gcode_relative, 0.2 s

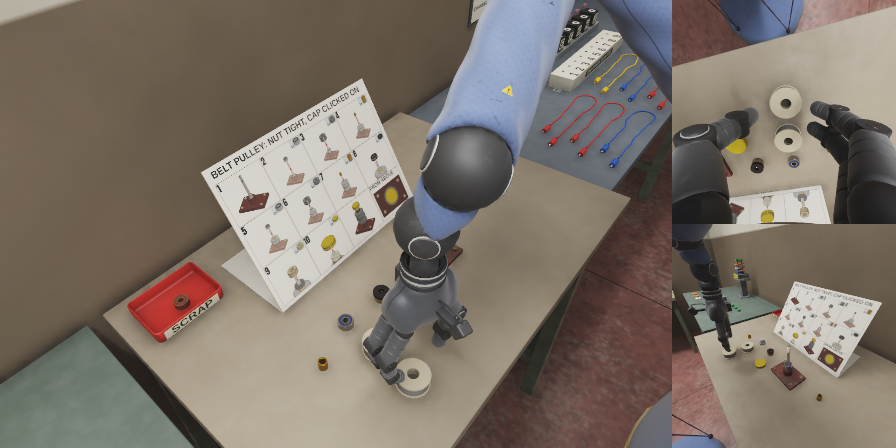R 475 9 89, 1 -1 -100, 35 94 -1, 67, tips 0 -45 177, 15 44 178, -15 44 179. Base. Camera 276 385 743, 49 -55 -67, -78 -62 -7

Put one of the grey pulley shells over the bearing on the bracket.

G91 G1 X-1.1 Y0.4 Z-9.0 A0.0 B0.0 C0.0 S67.2
